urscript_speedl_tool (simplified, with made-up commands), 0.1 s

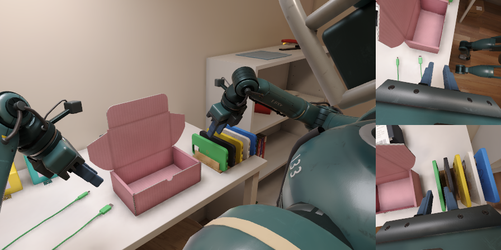R 79 352 716, -32 87 38, 77 0 64, 28. L -210 319 441, 42 84 34, 63 -1 -77, 24. Base. Camera 485, -1 42 91, 100 2 0

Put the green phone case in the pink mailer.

right: speedl(in_tool([-0.006, 0.001, 0.134, 0.00, 0.00, 0.00]), a=5)
right: rq_move(189)
left: speedl(in_tool([0.000, 0.000, 0.000, 0.00, 0.00, 0.00]), a=5)
left: rq_move(198)
set_base([0.000, 0.000, 0.00])
